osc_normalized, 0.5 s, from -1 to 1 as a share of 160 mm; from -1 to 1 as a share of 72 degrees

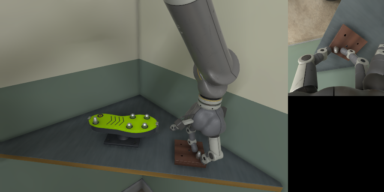R 658 -41 45, 0 0 -100, 21 98 0, 28, tips 0 -27 175, 30 125 157, 0 24 178, -30 125 157. Base. Camera 294 -288 461, 47 75 -47, 84 -54 -1

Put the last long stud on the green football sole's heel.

[0.004, 0.001, -0.002, 0.000, 0.000, 0.000, 0.75, 0.000, 0.020, 0.000, 0.000, 0.000, 0.000, 0.000, -0.029, 0.000, 0.000, 0.000, 0.000, 0.000, 0.000, 0.000]
